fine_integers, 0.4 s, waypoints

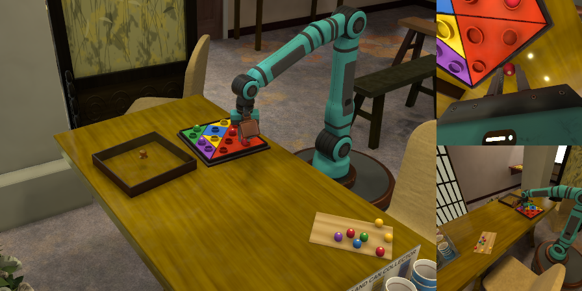R 601 -39 85, 0 1 -100, -81 59 1, 25. Base. Camera 1700 1205 1041, -53 -68 -51, -79 61 0
60129,-3909,8534,-14218,27953,151,2477,0,0,0

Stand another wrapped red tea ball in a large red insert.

60348,-12897,7637,-14240,28006,15,2291,14,7,0
